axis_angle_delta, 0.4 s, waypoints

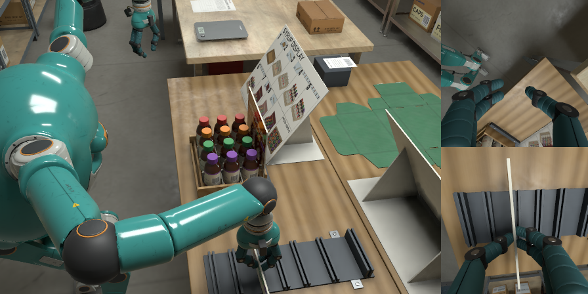R 525 -408 72, 9 0 -100, 100 0 9, 0, tips 0 -8 145, 12 8 147, -12 8 146. L 312 395 194, 1 0 -100, 75 66 0, 35, tips 0 26 146, 12 -26 147, -12 -25 146. Base. Camera 351 -865 856, 13 73 -67, 99 -16 1

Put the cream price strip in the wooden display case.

right position: 0.2 0.0 0.0; rotation: -0.24 0.96 0.15 0.1; thumb: 0.0 0.9 -0.4; index: 0.0 -0.7 -0.3; middle: 0.0 -0.5 -0.2
left position: 0.2 0.0 -0.1; rotation: -0.06 0.98 -0.19 0.1; gripper: 3.5; thumb: 0.0 0.0 -0.1; index: 0.0 0.0 0.0; middle: 0.0 0.1 0.0
base: -6.5 -0.6 0.0
